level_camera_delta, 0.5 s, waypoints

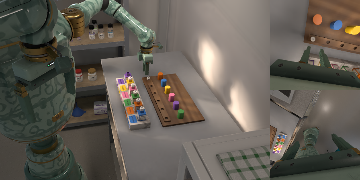R -187 379 476, 0 100 0, -54 0 -84, 110. L 60 792 1272, -1 100 -1, 22 -1 -98, 31. Base. Camera 879, 0 59 81, 100 0 0

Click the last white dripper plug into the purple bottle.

R500500500 L520529518501500499500 B500500500
